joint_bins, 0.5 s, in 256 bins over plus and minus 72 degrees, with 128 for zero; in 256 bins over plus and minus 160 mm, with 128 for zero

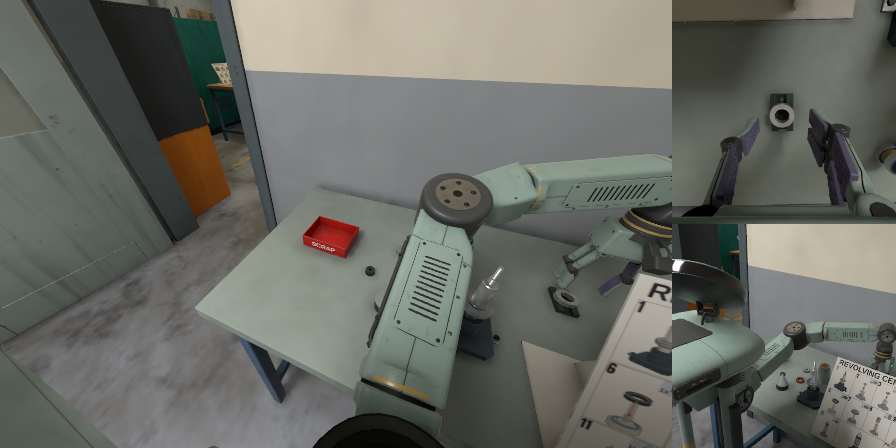R joints -5 109 88 72 72 98 111, 727 -322 85, -1 1 -100, 0 100 1, 62. Torso joints 599. Base. Camera 234 36 480, 71 33 -62, 42 -91 0

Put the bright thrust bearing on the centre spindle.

128 125 130 130 130 125 127 132 128 128 128 128
